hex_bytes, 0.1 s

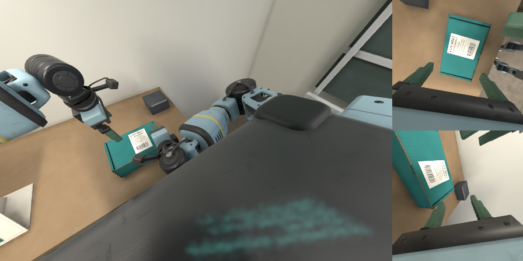R -148 404 285, -49 42 76, -23 -91 35, 60. L -296 361 289, 1 99 13, 56 10 -82, 110. Base. Camera 586, 0 80 60, 100 0 0

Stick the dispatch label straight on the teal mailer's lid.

done
